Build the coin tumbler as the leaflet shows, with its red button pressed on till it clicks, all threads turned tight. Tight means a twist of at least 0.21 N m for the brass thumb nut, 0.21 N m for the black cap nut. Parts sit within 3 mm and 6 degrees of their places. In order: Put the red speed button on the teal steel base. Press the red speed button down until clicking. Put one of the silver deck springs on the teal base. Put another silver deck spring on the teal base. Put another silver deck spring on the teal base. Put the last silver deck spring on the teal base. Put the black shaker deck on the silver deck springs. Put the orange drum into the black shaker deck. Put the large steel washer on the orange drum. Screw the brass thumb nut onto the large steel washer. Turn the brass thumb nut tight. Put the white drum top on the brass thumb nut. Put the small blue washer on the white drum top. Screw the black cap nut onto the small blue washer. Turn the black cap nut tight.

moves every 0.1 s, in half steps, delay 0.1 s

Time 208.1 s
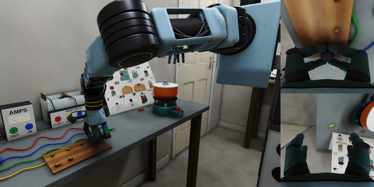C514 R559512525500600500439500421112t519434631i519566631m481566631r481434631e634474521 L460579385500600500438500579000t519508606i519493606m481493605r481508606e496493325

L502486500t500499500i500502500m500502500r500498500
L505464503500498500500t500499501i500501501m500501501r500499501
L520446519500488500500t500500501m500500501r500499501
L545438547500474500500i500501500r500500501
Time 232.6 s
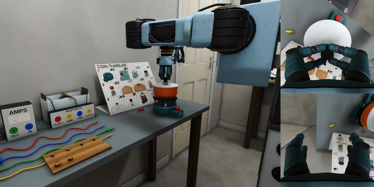C514 R559512525500600500439500421112t519434631i519566631m481566631r481434631e634474521 L534536470500600500471500404003t519510609i519491608m481491608r481510608e499484401

Li500499500r500501500
Lt500504501i500496501m500496501r500504501
L500500498t500508501i500492501m500492501r500507501
L500500498500490500500t500508500i500492501m500491501r500508501
L500498498500452500500i500493500m500492500
L501498496500406500500m500496500
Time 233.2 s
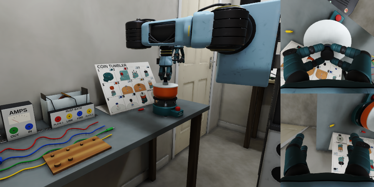C514 R559512525500600500439500421112t519434631i519566631m481566631r481434631e634474521 L534536470500600500474500403017t519517609i519484609m481484609r481516609e499484402

L501498496500372500500i500498500
L501498496500356500500
L500498498500352500500
L500500498500350500500
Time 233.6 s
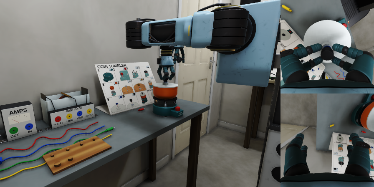C514 R559512525500600500439500421112t519434631i519566631m481566631r481434631e634474521 L534536470500600500541500409021t519518609i519481609m481481609r481519609e499484402

L501500496500350500500
L499500496500350500500
L499498496500350500500
L501498496500350500500
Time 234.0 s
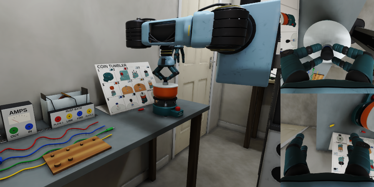C514 R559512525500600500439500421112t519434631i519566631m481566631r481434631e634474521 L534536470500600500595500470021t519518609i519481609m481481609r481519609e499483401

L501498496500350500500
L500500498500350500500
L500500498500350500500
L500500498500350500500
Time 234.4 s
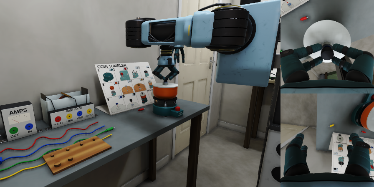C514 R559512525500600500439500421112t519434631i519566631m481566631r481434631e634474521 L534536470500600500586500551021t519518609i519481609m481481609r481519609e499483401

L501498496500350500500
L501498496500350500500
L501498496500350500500e502488500
L501500496500350500500
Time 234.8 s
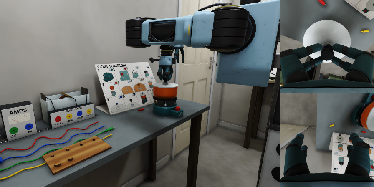C514 R559512525500600500439500421112t519434631i519566631m481566631r481434631e634474521 L534536470500600500518500598021t519518609i519481609m481481609r481519609e499482401

L500500498500350500500
L500498498500350500500
L500498498500350498500
L500498498500350498500
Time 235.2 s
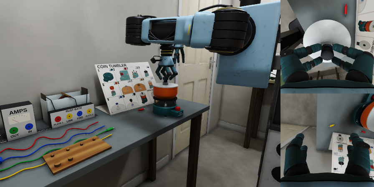C514 R559512525500600500439500421112t519434631i519566631m481566631r481434631e634475521 L534536470500600500439500579021t519518609i519481609m481481609r481519609e500481401

L501500496500350498500
L501500496498350500500
L501500496498350500500
L500498498500354500500
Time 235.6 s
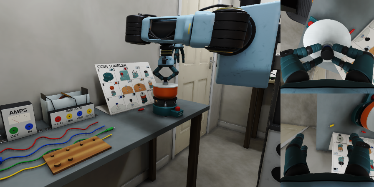C514 R559512525500600500439500421112t519434631i519566631m481566631r481434631e634475521 L534536470500600500400500507021t519518609i519481609m481481609r481519609e500480401

L500498498500372500500
L499498496500396500500
L499498496500434500500
L499500496500466500500
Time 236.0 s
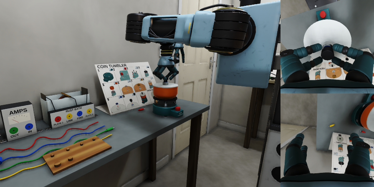C514 R559512525500600500439500421112t519434631i519566631m481566631r481434631e634475521 L534536470500600500419500441021t519518609i519481609m481481609r481519609e500479401

L500500498
hold
hold
hold
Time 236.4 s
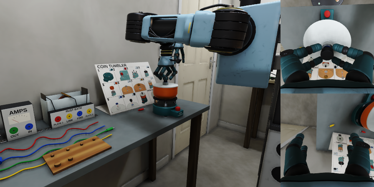C514 R559512525500600500439500421112t519434631i519566631m481566631r481434631e634475521 L534536470500600500425500434021t519518609i519481609m481481609r481519609e500479401

L501498496t500495500i500505500m500505500r500495500
hold
L501496496i500505500m500505500r500495500
Lt500495500i500505500m500505500r500495500
Lt500499499i500502498m500502499r500498498
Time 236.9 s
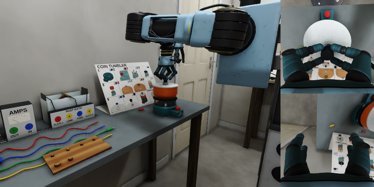C514 R559512525500600500439500421112t519434631i519566631m481566631r481434631e634475521 L534536470500600500425500434011t519513609i519486609m481486609r481514609e500478401

L501498496502508498500t500494496i500510493m500509494r500490493
L501500496502546498500t500498499i500504498m500504498r500496498
L501502496500590500500t500495498i500507496m500507496r500493496
L501502496500626500500t500496498i500507496m500507496r500493496
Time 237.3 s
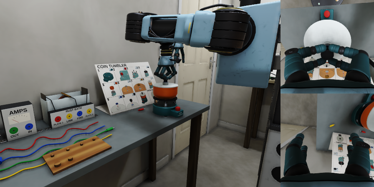C514 R559512525500600500439500421112t519434631i519566631m481566631r481434631e634475521 L534536470500600501417501444002t519509607i519491606m481491607r481509607e499479401

L501502496500642502500
L501502496502648500500t500496498i500507496m500507496r500492496
L501502496502650500500r500493496
L501502496502650500500t500497499i500505498m500505497r500494497
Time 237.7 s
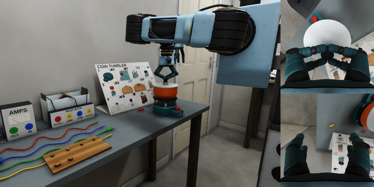C514 R559512525500600500439500421112t519434631i519566631m481566631r481434631e634475521 L534536470500600500402500518000t519508607i519492606m481492607r481509607e499480401

L501502496500650500500i500504498m500504498r500495498
L501502496500650502500t500498500i500503500m500503499r500496499
L500502498502650500500t500499500i500502500m500502499r500497499
L501502496502650500500i500501500m500501500r500498500
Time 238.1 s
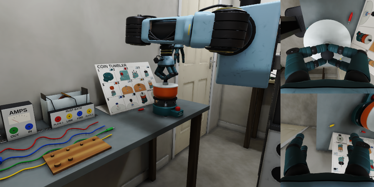C514 R559512525500600500439500421112t519434631i519566631m481566631r481434631e634475521 L534536470500600500448500586000t519508608i519492607m481492607r481509607e499481401

L501504496502650500500t500500501r500499500
L501504496502650500500i500500501m500500501
L501504496500652500500r500500501
L501504496500652500500t500501501i500499501m500499501
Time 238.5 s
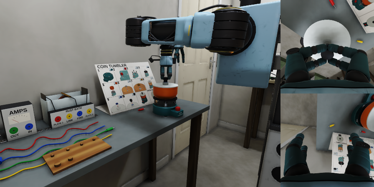C514 R559512525500600500439500421112t519434631i519566631m481566631r481434631e634475521 L534536470500600500530499596001t519509608i519492607m481492608r481509608e499482401

L501504496500650500500
L501504496502650500500t500500501
L501504496502650500500
L501504496502650500500
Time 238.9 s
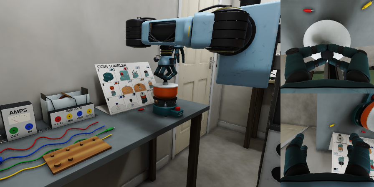C514 R559512525500600500439500421112t519434631i519566631m481566631r481434631e634475521 L534536470500600500591500541002t519509608i519491608m481491608r481509608e499483401

L501504496502650500500i500500501
L501504496500650500500
L501504496500650500500
L501504496500650502500
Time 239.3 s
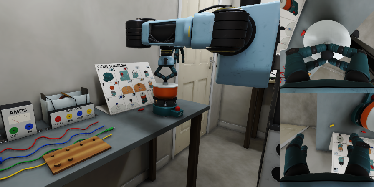C514 R559512525500600500439500421112t519434631i519566631m481566631r481434631e634475521 L534536470500600500591500459002t519509609i519491608m481491608r481509608e499484401

L500504498502650500500
L500504498502650500500
L500504498500646500500
L500504498500630500500
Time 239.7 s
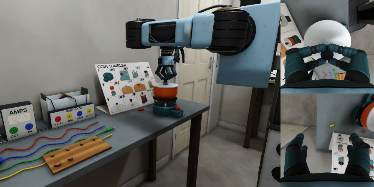C514 R559512525500600500439500421112t519434631i519566631m481566631r481434631e634475521 L534536470500600501530501405002t519509609i519490608m481491608r481509608e499484401

L500504498500606500500
L500504498500568500500
hold
hold
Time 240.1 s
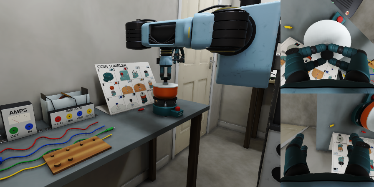C514 R559512525500600500439500421112t519434631i519566631m481566631r481434631e634475521 L534536470500600500475500403002t519509609i519491608m481491608r481509608e499484401

hold
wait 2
Lt500501501i500499501m500499501r500501501
L500502498t500504501i500496501m500495501r500505501
Lt500508501i500492501m500492501r500508501
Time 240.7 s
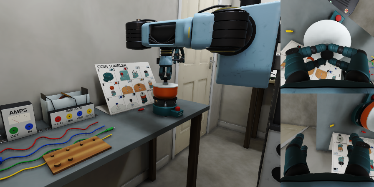C514 R559512525500600500439500421112t519434631i519566631m481566631r481434631e634475521 L534536470500600500472500404002t519509609i519490608m481491608r481509608e499484401

L501500496500490500500t500509500i500492500m500491501r500509500
L501498496500452500500t500507499i500493500r500507500
L501498496500408500500i500497500r500504500
L501498496500374500500t499501500r500501500
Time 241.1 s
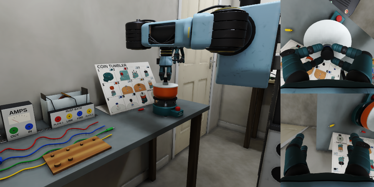C514 R559512525500600500439500421112t519434631i519566631m481566631r481434631e634475521 L534536470500600500485500401020t519518609i519482609m481482609r481518609e499484401

L500498498500358500500
L500498498500352500500
L500500498500350500500
L501500496500350500500
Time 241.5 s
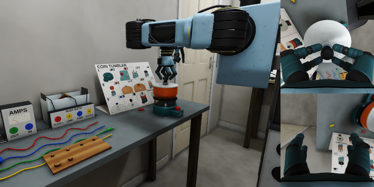C514 R559512525500600500439500421112t519434631i519566631m481566631r481434631e634475521 L534536470500600500559500420021t518518609i519482609m481481609r481519609e499484402

L501500496500350500500
L501498496500350500500
L501498496500350500500
L501500496500350500500
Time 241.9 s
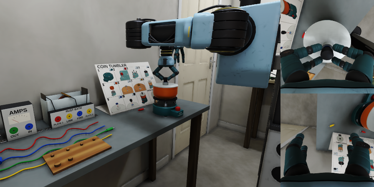C514 R559512525500600500439500421112t519434631i519566631m481566631r481434631e634475521 L534536470500600500600500491021t518518609i519482609m481481609r481518609e499484401

L499500496500350500500
L498500498500350500500e502490502
L500498498500350500500
L500498498500350500500
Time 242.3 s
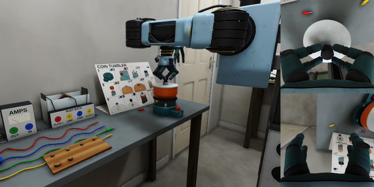C514 R559512525500600500439500421112t519434631i519566631m481566631r481434631e634474521 L534536470500600500573500569021t518518609i519482609m481481609r481518609e499482401

L501500496500350500500
L501500496500350500500
L501498496500350500500
L500498498500350500500
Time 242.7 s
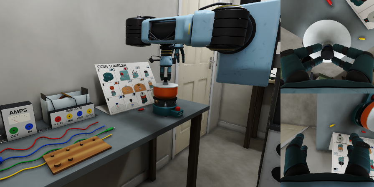C514 R559512525500600500439500421112t519434631i519566631m481566631r481434631e634474521 L534536470500600500497500600021t518518609i519482609m481481609r481518609e499482401

L500498498500350500500
L500500498500350500500
L501500496500352498500
L501500496500352498500
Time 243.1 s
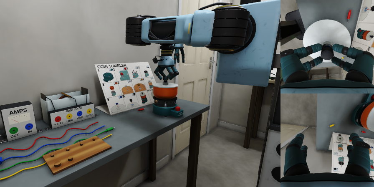C514 R559512525500600500439500421112t519434631i519566631m481566631r481434631e634474521 L534536470500600500423500564021t518518609i519482609m481481609r481518609e499481401

L501498496500350498500
L500498498498350500500
L500498498498354500500
L500500498500372500500
